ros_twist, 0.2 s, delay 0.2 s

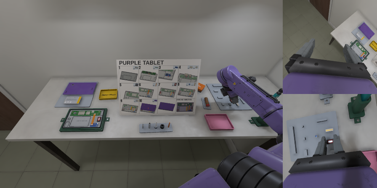R 336 -719 57, -23 -51 -83, -91 41 0, 25. L 461 409 353, 62 16 -77, 24 -97 0, 94. Base. Head -26 46. Camera 123 -36 602, 63 -30 -72, -43 -90 0

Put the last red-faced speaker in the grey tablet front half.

right_twist: {linear: {x: 0.040, y: 0.182, z: 0.135}, angular: {x: -0.04, y: 0.00, z: 0.65}}
right_gripper: {position: 0.021}
left_twist: {linear: {x: 0.000, y: 0.000, z: 0.000}, angular: {x: 0.00, y: 0.00, z: 0.00}}
left_gripper: {position: 0.094}
cmd_vel: {linear: {x: 0.000, y: 0.000}, angular: {z: 0.00}}
head: {pan: 0.00, tilt: 0.00}
